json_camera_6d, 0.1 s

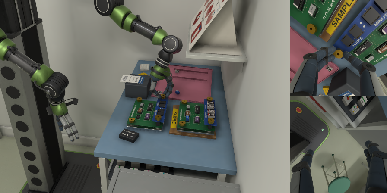R -326 149 1154, 22 91 34, 60 15 -79, 126, tips 0 -75 146, 12 74 147, -12 74 147. L 81 -10 1252, 14 82 56, -90 33 -27, 17, tips 0 19 145, 12 -16 147, -12 -16 146. Base. Camera 1503, 2 -86 -51
{"right": {"position": [-0.326, 0.149, 1.154], "rotation": [0.770, -0.378, 0.514, 0.599, 0.152, -0.786], "gripper": 0.126, "thumb": [0.000, -0.075, 0.146], "index": [0.012, 0.074, 0.147], "middle": [-0.012, 0.074, 0.147]}, "left": {"position": [0.081, -0.010, 1.252], "rotation": [0.404, 0.469, -0.786, -0.905, 0.333, -0.266], "gripper": 0.017, "thumb": [0.000, 0.019, 0.145], "index": [0.012, -0.016, 0.147], "middle": [-0.012, -0.016, 0.146]}, "base": [0.000, 0.000, 0.000]}

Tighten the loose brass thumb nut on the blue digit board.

{"right": {"position": [-0.326, 0.149, 1.153], "rotation": [0.770, -0.379, 0.514, 0.599, 0.153, -0.786], "gripper": 0.126, "thumb": [0.000, -0.075, 0.146], "index": [0.012, 0.074, 0.147], "middle": [-0.012, 0.074, 0.147]}, "left": {"position": [0.080, -0.011, 1.253], "rotation": [-0.174, 0.500, -0.849, -0.974, 0.038, 0.222], "gripper": 0.002, "thumb": [0.000, 0.008, 0.141], "index": [0.012, -0.008, 0.144], "middle": [-0.012, -0.010, 0.144]}, "base": [0.000, 0.000, 0.000]}
